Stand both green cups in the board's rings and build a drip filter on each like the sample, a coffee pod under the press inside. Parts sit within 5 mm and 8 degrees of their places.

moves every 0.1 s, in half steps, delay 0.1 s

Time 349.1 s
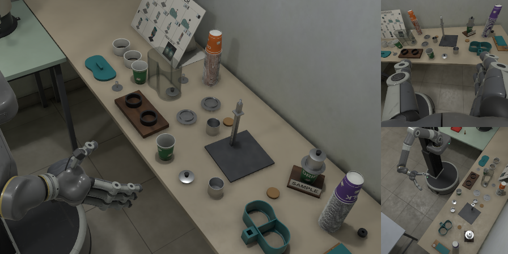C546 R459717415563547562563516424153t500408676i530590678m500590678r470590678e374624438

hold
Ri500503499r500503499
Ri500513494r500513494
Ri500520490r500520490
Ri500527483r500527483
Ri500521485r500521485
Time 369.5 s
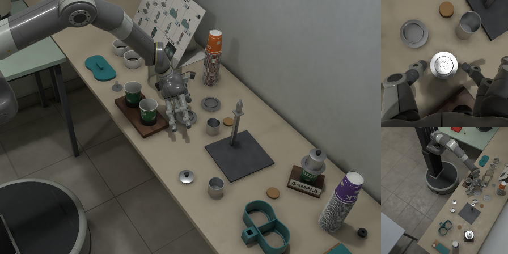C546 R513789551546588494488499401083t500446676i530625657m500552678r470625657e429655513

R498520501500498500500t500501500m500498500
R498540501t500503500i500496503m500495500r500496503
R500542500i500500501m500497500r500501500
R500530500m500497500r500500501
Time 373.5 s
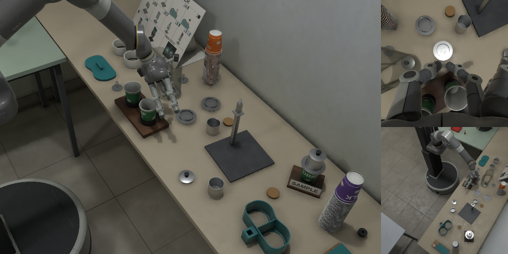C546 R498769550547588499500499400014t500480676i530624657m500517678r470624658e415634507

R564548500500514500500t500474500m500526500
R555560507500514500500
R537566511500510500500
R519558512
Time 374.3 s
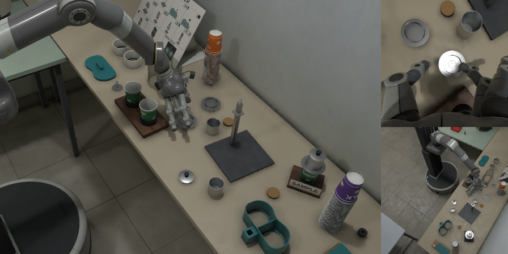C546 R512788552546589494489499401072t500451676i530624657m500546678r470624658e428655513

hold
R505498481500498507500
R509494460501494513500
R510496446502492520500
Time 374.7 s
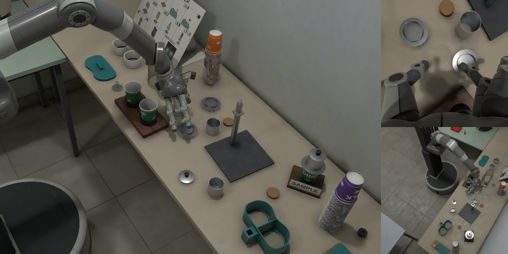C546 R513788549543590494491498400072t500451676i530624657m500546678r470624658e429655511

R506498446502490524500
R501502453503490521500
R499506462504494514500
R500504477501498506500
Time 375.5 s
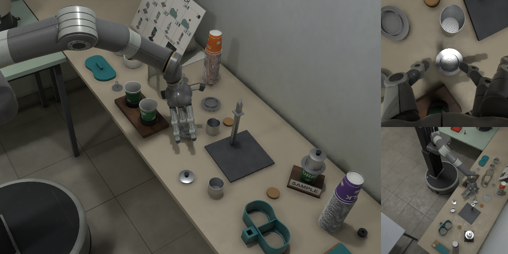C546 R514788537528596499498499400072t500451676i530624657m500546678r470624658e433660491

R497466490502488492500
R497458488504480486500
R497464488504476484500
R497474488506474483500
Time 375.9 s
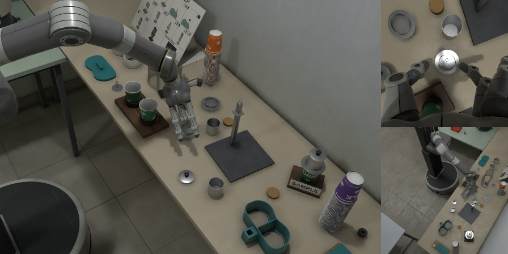C546 R513781535535593504510501400072t500451676i530624657m500546678r470624658e430654487

R497484488505474481500
R498492489505472481500
R499500494506474483500
R499508494505480485500e495492496
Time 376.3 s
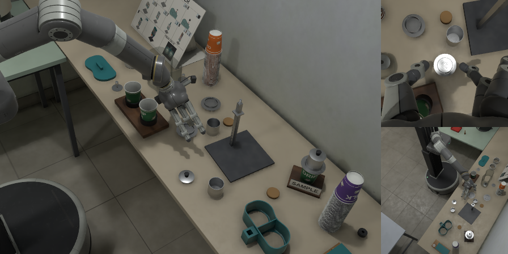C546 R513778533546587516530501405072t500451676i530624657m500546678r470624658e425647483

R497512495503484489500e501508478
R497514495502486492500e505522453
R499514498504486491500e507536431
R501522497505482488500e507556413
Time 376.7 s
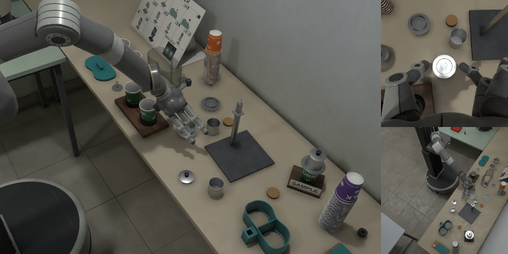C546 R513781532550583524542501409072t500451676i530624657m500546678r470624658e425648478

R502530496505480485500e507576401
R502532496505484488500e506576414
R503530498504490491500e503564438
R502518499e501540465
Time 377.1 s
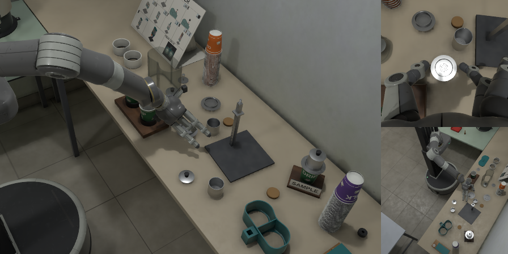C546 R513787532553578533553499415072t500451676i530624657m500546678r470624658e427661461

R500506500
hold
hold
R499522503
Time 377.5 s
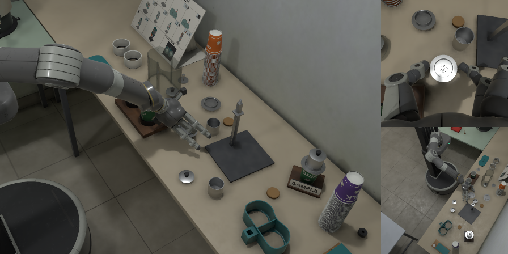C546 R513789532554577534554499416072t500451676i530624657m500546678r470624658e427666457

R499542503
R500544500502498499500
R500530500
R499514498
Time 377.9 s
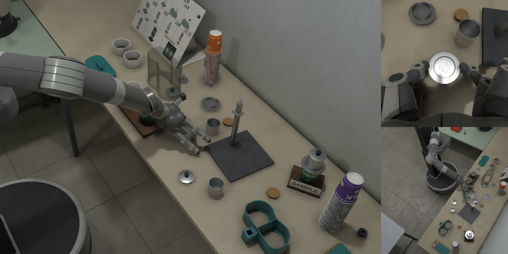C546 R513796532554577535554499416072t500451676i530624657m500546678r470624658e429674455

R500504500
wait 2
Rm500495500
hold
Rm500495500
Rm500495500
Rm500495500
Rm500495500
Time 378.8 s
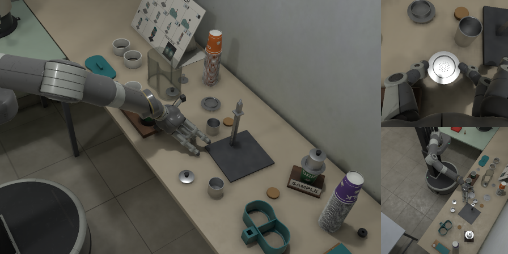C546 R513797532555576535554499416071t500450676i530624657m500544678r470624658e429676454

Rm500495500
Rm500495500
Rm500495500
Rm500495500
Rm500495500
Rm500499500
Rt500504500i500498501m500495499r500499500
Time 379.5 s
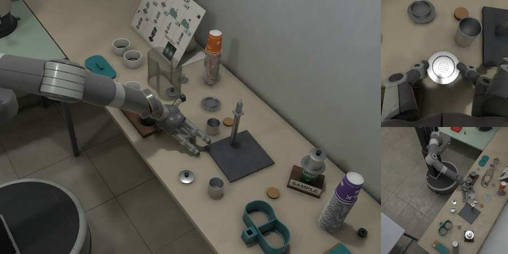C546 R513797532555576534554499416067t500450676i530624657m500540678r470624658e429676454

Rt500505500i500495505m500494499r500496503
R498492501i500493506r500494505
R498470504i500492506r500497503
R493442508500502500500t500505500i500492506m500494499r500499501
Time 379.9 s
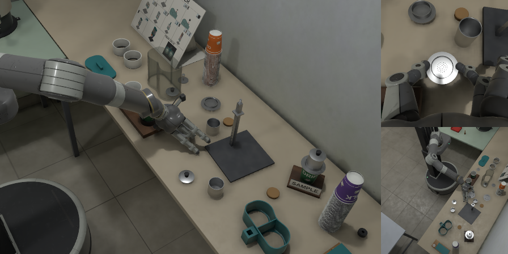C546 R513796532554576535554499416060t500453676i530619662m500537678r470615665e429675454

R485420513500506500500t500505499i500493505m500495499
R473410520500508500500i500492505m500495499r500499501e475414521
R471428521498508501500t500505500i500512490m500497501r500509492e477428520
R484466512i500514489m500498501
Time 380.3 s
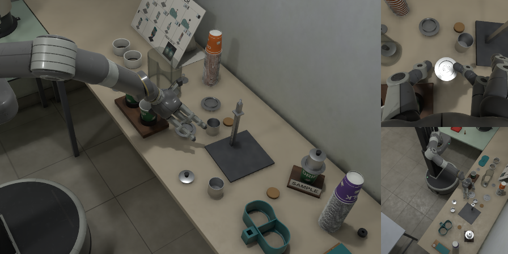C546 R509779535556576532551499414049t500458675i530610668m500531677r470615665e425660457

R496494505t500504501m500497501
Rt500504500m500496500
Rt500505500m500496500
Rt500505500m500496500
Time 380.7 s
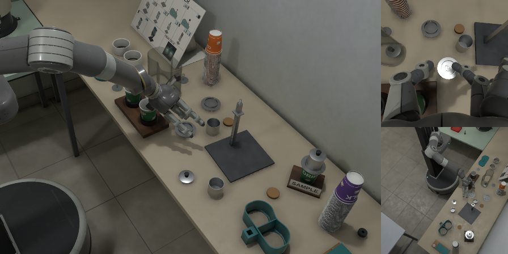C546 R507776536556577531550499413041t500463676i530624657m500527678r470624657e423655459

Rt500505500m500496500
Rt500505500m500496500
Rt500504500m500496500
Rt500504500m500496500
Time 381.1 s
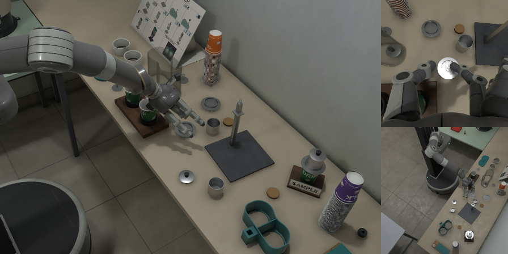C546 R507776536556577531550499413031t500468676i530624657m500523678r470624657e423655459

Rt500504500m500496500
Rt500504500m500496500
Rt500504500m500496500
Rt500504500m500496500
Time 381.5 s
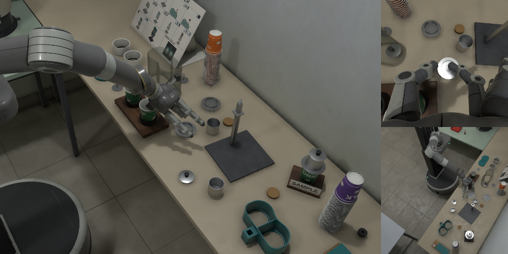C546 R507776536556577531550499413022t500473676i530624657m500518678r470624657e423655459

Rt500504500m500496500
Rt500504500m500496500
Rt500504500m500496500
Rt500504500m500496500
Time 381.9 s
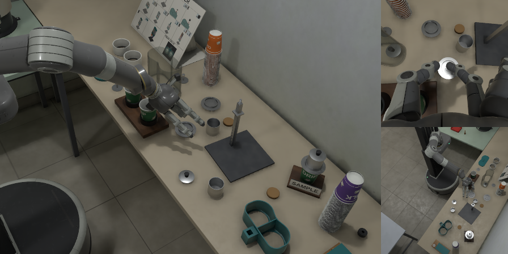C546 R507776536556577531550499413013t500477676i530624657m500513678r470624657e423655459

Rt500504500m500496500
Rt500504500m500496500
Rt500504500m500496500
Rt500504500
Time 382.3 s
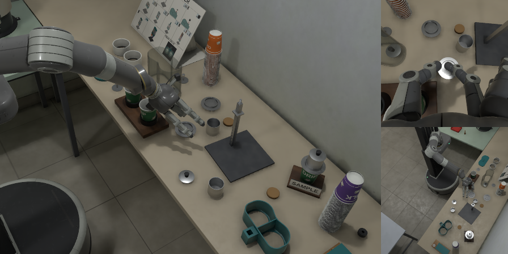C546 R507776536556577531550499413004t500481676i530624657m500509678r470624657e423655459

Rt500502500m500505500
R507506492500496500500t500492500m500516500
R516516479500490500500t500483500m500523500
R517532477500484500500t500476500m500527500
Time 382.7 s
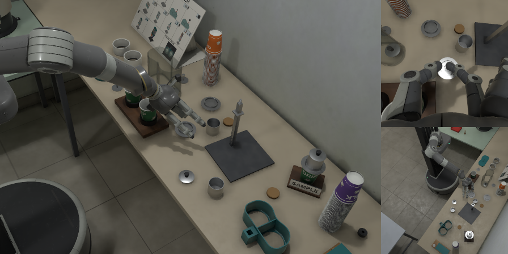C546 R508777535556577532552499414013t500480676i530624657m500516678r470624657e423656459

R514544485502480499500t500474500m500527500
R510546494502484499500t500481500
R507540500500492500500m500510500
R504524502
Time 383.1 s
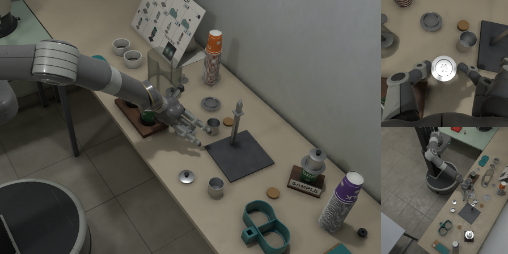C546 R511787532551576539561499421068t500454676i530624657m500545678r470624657e426663456

R501508502500500500500
R500500500
hold
hold
R500514500
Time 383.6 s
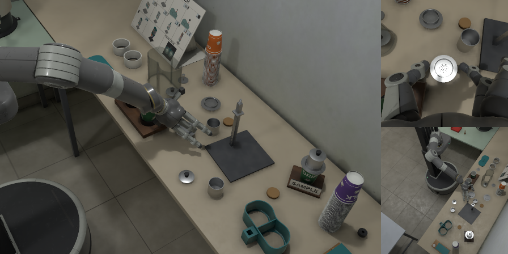C546 R512789533551577539562499421072t500452676i530624657m500547678r470624657e427666457

R500536500
R500542500
R503534501
R500520500
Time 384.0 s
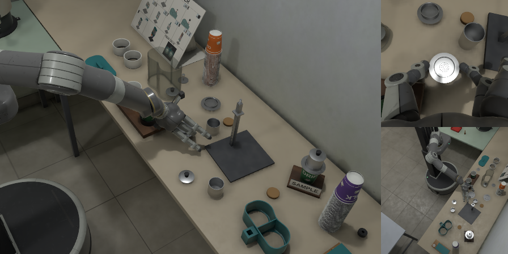C546 R511794533551577539562499421072t500452676i530624657m500547678r470624657e428672455

hold
Rt500499500
hold
Rm500498500
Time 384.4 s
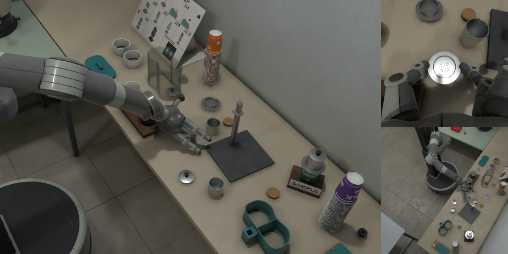C546 R512797533551576539562499421072t500451676i530624657m500545678r470624657e429674455

Rm500495500
hold
Rm500495500
Rm500495500
Rm500495500
Rm500495500
Rm500495500
R500502500501500502500m500495500
Rm500495500
Rt500502500m500497499
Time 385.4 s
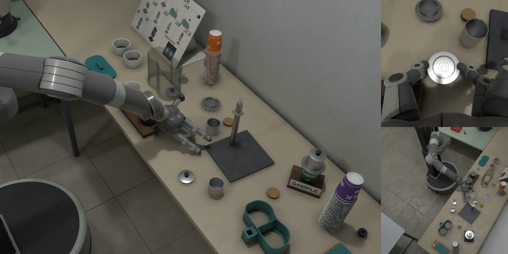C546 R512797533551577539562499421067t500450676i530624657m500540678r470624657e429674455

Rt500505500i500494505m500494499r500494505
R499502503i500493506r500493506
R498486504i500492506r500492506
R497466502i500492506r500492506
R493436504500502500500t500505499i500492506m500494499r500492506
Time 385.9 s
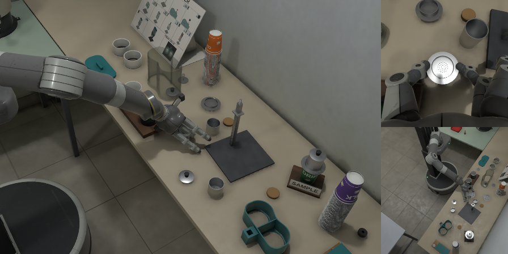C546 R512796533551577539562499421060t500453676i530618663m500537678r470618662e429673455

R487414510500506500500t500505499i500493505m500495499r500493505
R475408521500508500500t500501500i500501500m500501501r500501500e470414520
R475434521500508500500t500504501i500514489m500497501r500514489e477440516
R487472510t500504501e492474509
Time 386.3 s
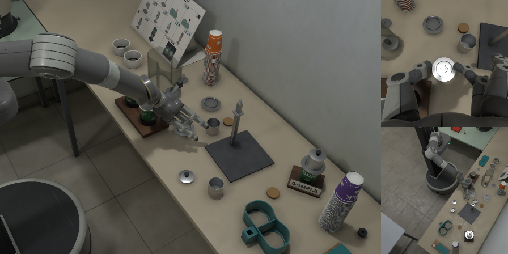C546 R508779535553576537559499419051t500458675i530611668m500532677r470611668e424657458

Rt500505500m500495500e499494503
Rt500505500m500495500
Rt500505500m500495500
Rt500505500m500495500
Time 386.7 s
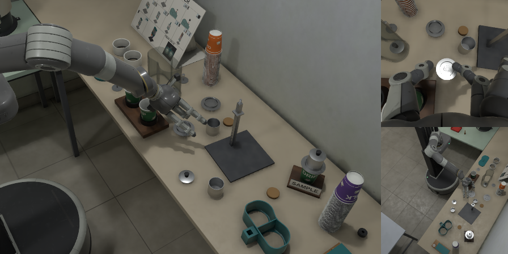C546 R507776536553576536557499418043t500462676i530624657m500528678r470624657e422654459

Rt500505500m500495500
Rt500505500m500495500
Rt500505500m500495500
Rt500505500m500495500
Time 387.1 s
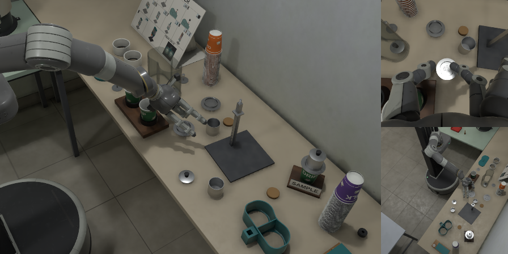C546 R507776536553576536557499418031t500468676i530625657m500522678r470625657e422654459

Rt500505500m500495500
Rt500505500m500495500
Rt500505500m500495500
Rt500505500m500495500
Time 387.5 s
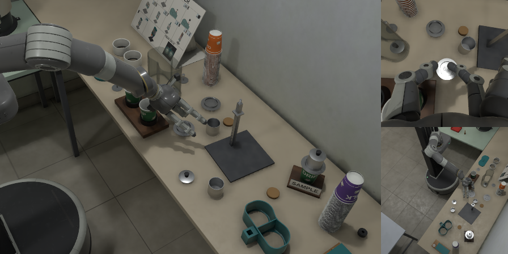C546 R507776536553576536557499418020t500473676i530625657m500516678r470625657e422654459

Rt500505500m500495500
Rt500505500m500495500
Rt500505500m500495500
Rt500505500
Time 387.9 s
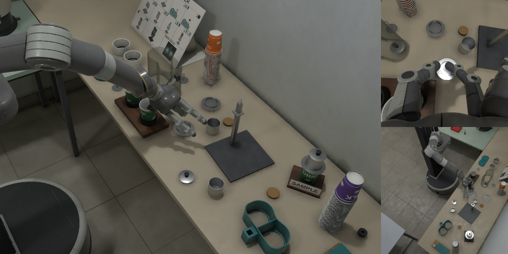C546 R507776536553576536557499418010t500478676i530625657m500511678r470625657e422654459

Rt500505500
R502502499t500499500m500509500
R512510493500494500500t500490500m500518500
R523520487500490500500t500481500m500525500
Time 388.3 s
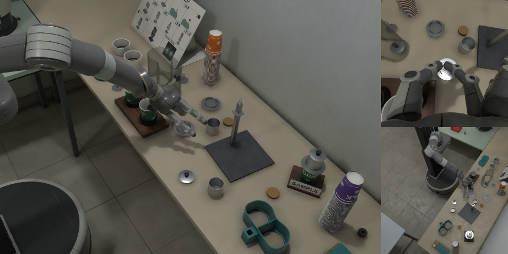C546 R507776536553576536557499418002t500483676i530625657m500509678r470625657e423654459

R521538488500492500500t500475500m500527500
R508550493500494500500t500476500m500524500
R498548497
R495536499
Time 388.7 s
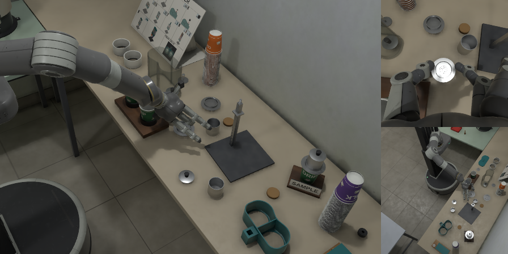C546 R511784534551577540562499422056t500460676i530625657m500539678r470625657e426660459

R497520502
hold
hold
hold
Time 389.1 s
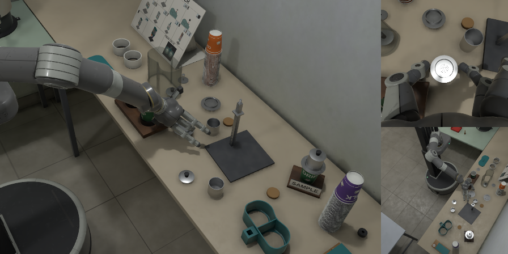C546 R510789534551576540562499422072t500452676i530625657m500546678r470625657e427666456

R499520498
R499540498
R499542498
R499530498
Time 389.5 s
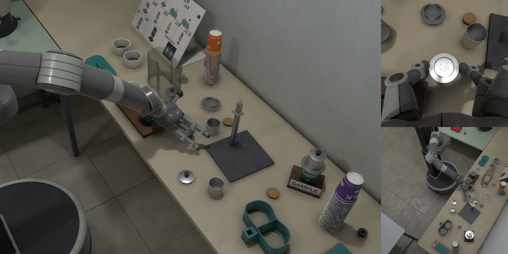C546 R510793534551577540562499422072t500452676i530625657m500546678r470625657e428670455

R500516500
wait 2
Rt500504500m500496500
Rt500505500m500495500
hold
